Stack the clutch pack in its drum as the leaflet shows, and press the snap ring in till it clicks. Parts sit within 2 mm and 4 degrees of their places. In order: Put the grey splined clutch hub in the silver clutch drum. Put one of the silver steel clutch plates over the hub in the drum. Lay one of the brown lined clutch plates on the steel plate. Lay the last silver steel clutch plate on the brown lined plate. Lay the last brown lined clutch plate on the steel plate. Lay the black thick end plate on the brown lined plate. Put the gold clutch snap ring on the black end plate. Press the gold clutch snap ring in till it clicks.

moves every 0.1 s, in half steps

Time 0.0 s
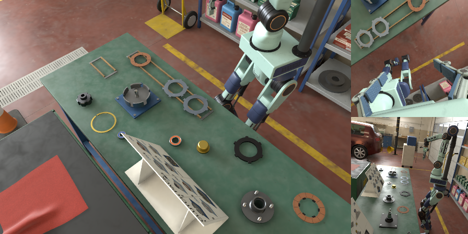C553 R528688552499600500458500591138e609594529

hold
R498500500
R492498498
R480496497504500500500
R466496491506500500500
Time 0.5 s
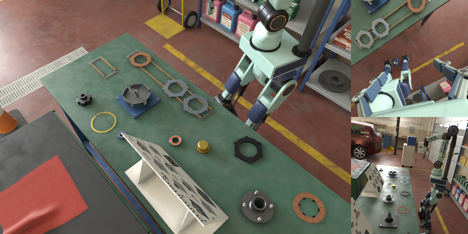C553 R526688552499600501458499591138e607594528

R451496486506500500500
R439496481508500502500
R429496475510500502500
R418500465510500502500
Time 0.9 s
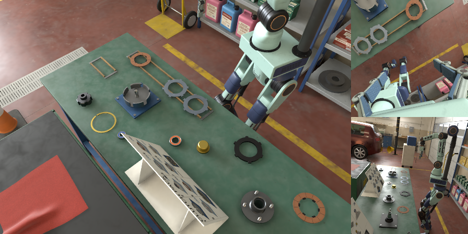C553 R513686548499600507458493591138e596594525

R406506452508500502500
R399512440508498504500
R397520426508496504500
R396530412506496504500e412530466
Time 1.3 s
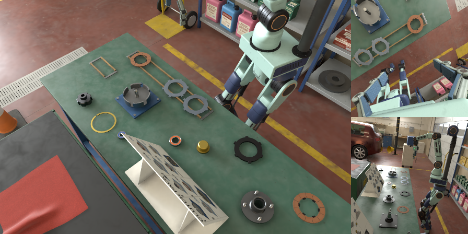C553 R492689535499599513457487589138e577598517

R398542400502496506500e412536466
R403550394e416544461
R413560382500496504500e418552455
R423568377498496504500e424556455
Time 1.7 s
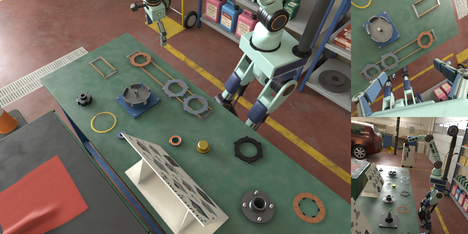C553 R470700511497599515455485588138e557609508

R435574377494498504500e430558457
R445578374492498502500e434564459
R457578378490498500500e444564460
R469578385490500500500e452564464
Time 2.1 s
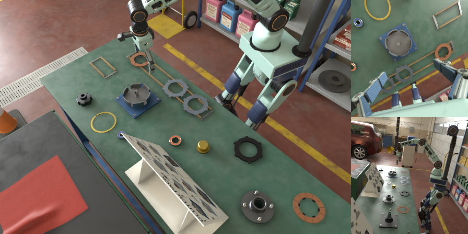C553 R458716484497599511454489588138e542623498

R480576393490502500500e459562466
R486568406490502500500e469556471
R492560416490500500500e473550475
R497552430492502498500
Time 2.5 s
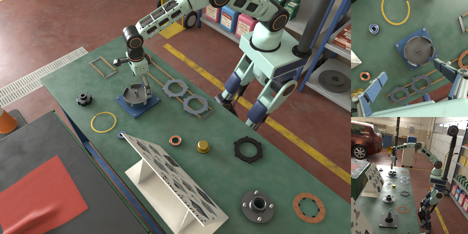C553 R454732463499600505455495589138e533637491

R500542446492502498500
R500534460494502500500
R501520474496502500500
R501512484
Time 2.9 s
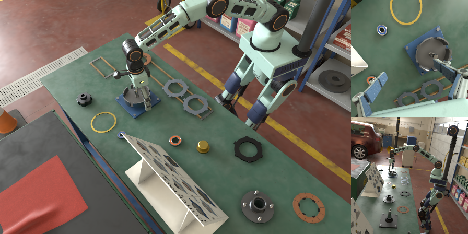C553 R454739453500600501457499590138e531644488

R500502496498500500500
R500500500
hold
hold
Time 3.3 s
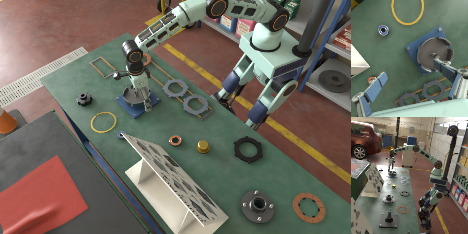C553 R454740453500600500457500590138e531645488

B501499500
B504496500
B509492500
B515486500
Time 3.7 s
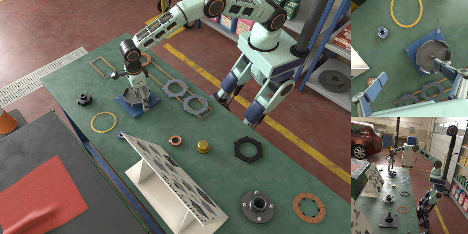C553 R451740454500600500457500590138e528644488

B521481500
B526477500
B530473501
B533470501
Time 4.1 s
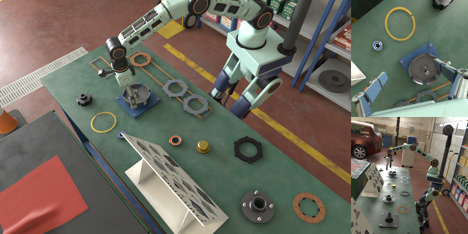C553 R436740458500600500457500590138e514644493

B535468500
B538465500
B540464501
B541463501
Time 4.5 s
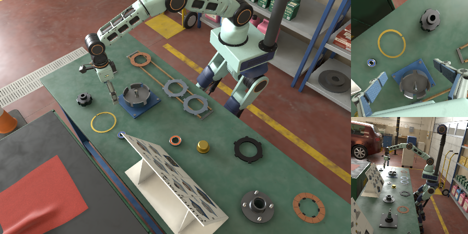C553 R414740465500600500457500590138e493644499

B540463500
B537466500
B536468500
B534469501
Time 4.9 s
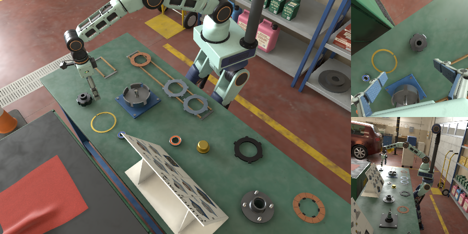C553 R393740471500600500457500590138e471645506

B530472501
B527476500
B522480500
B517485500
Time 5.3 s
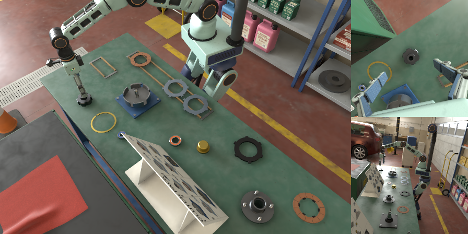C553 R378740475500600500456500590138e456645510

B511490500
B506495500
hold
hold
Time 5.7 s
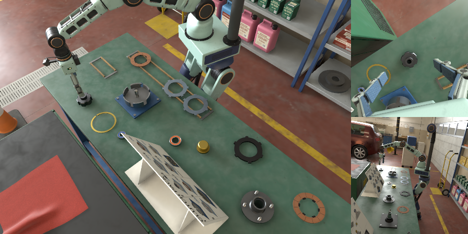C553 R376740476500600500456500590138e452645511

hold
hold
R498500500500500500462
R492502504
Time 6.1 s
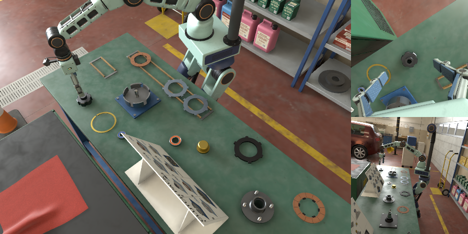C553 R375740476500600500456500590133e452645511

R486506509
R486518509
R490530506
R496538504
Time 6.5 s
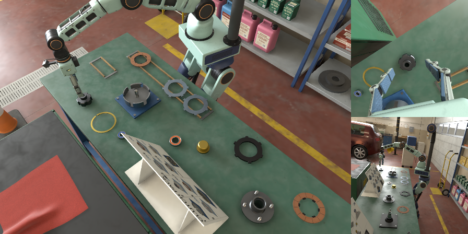C553 R373745478500600500456500590100e449648512

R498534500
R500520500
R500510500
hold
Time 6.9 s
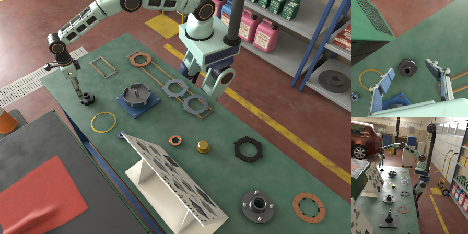C553 R373749478500600500456500590100e449651512

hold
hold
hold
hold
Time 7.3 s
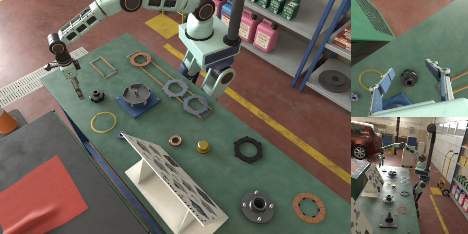C553 R373749478500600500456500590100e449651512

hold
hold
R510498502
R522494503500498500500
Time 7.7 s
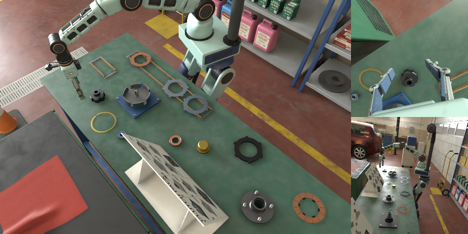C553 R374749478500600500456500590100e449649512

R536492504500494500500
R546492506500492500500
R548498506500492500500
R546502506500492500500
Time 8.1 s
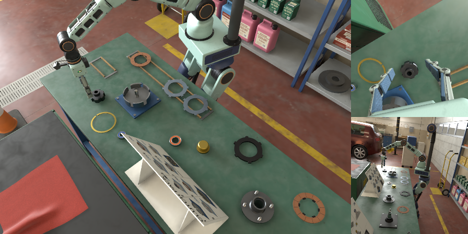C553 R384748479499600500451500587100e454639513

R538506506500492498500
R526506505
R514506503
hold
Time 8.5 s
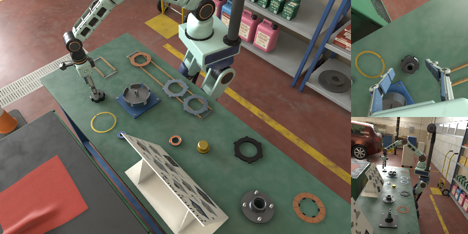C553 R389749480500600500449500586100e457635514

R502502500
R502500500
hold
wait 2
R506508502500498500500
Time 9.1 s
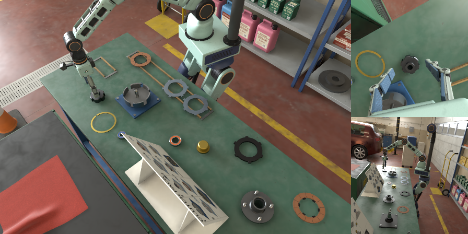C553 R389749480500600500449500586100e457635514

R512518505
R512528505500498500500
R510534504500498502500
R508536502
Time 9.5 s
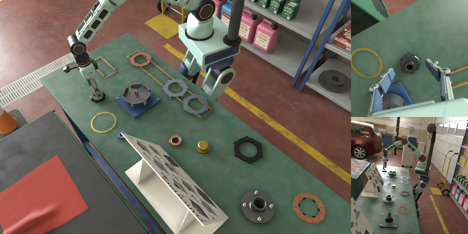C553 R392755481500600500447500585100e457635513

R502532502
R500520500
R500508500
hold
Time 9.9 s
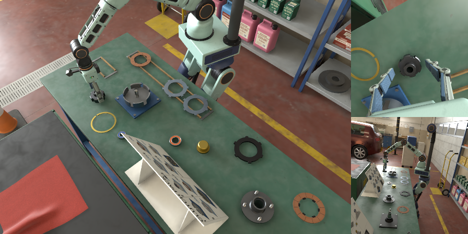C553 R392759481500600500447500585100e456637513

hold
R500500500500500500464
hold
hold
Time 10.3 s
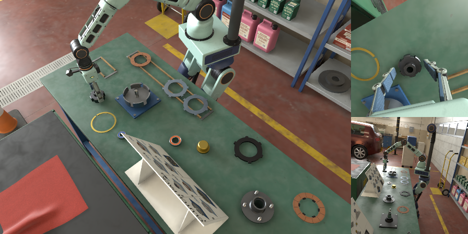C553 R392759481500600500447500585085e456637513

hold
hold
R500502500
hold
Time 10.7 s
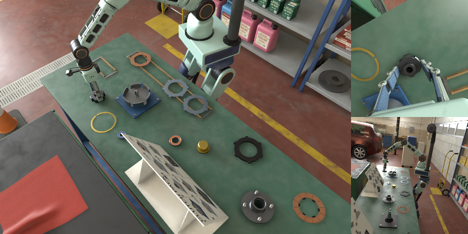C553 R392759481499600500447500585071e456637513

hold
R500502500500500500490
hold
hold
hold
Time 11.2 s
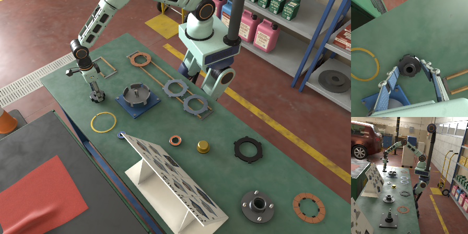C553 R392759481499600500447500585071e456637512

hold
R500488500
R500472500
R500444498500498500500
R504424500500496500500
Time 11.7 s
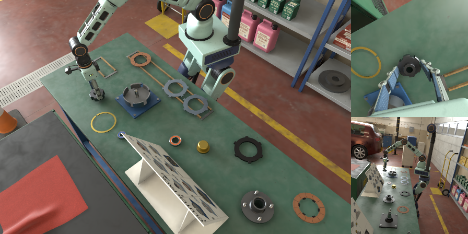C553 R392754481500600500447500585071e457635513

R512422499500496500500
R522432497500496500500
R536444496500496500500
R548454496500494500500
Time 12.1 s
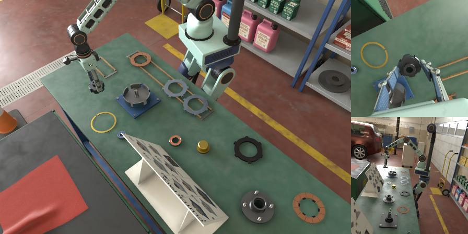C553 R397739481500600500444500583071e464625516

R562466495500494500500
R572476495500494498500
R584486494500494498500
R594492494500492500500
